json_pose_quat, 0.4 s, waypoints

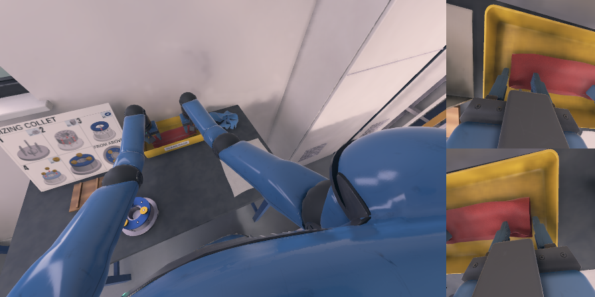R 747 -101 35, 19 5 -98, 3 -100 -4, 50. L 749 105 35, 20 -4 -98, 2 -100 4, 49. Base. Camera 98 -28 713, 54 -22 -81, -38 -92 0
{"right": {"position": [0.747, -0.101, 0.035], "rotation": [0.022, -0.995, -0.010, -0.096], "gripper": 0.050}, "left": {"position": [0.749, 0.105, 0.035], "rotation": [0.019, 0.995, 0.012, 0.098], "gripper": 0.049}, "base": [0.000, 0.000, 0.000]}

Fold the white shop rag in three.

{"right": {"position": [0.747, -0.104, 0.129]}, "left": {"position": [0.749, 0.108, 0.129], "rotation": [0.015, 0.995, 0.015, 0.096]}}
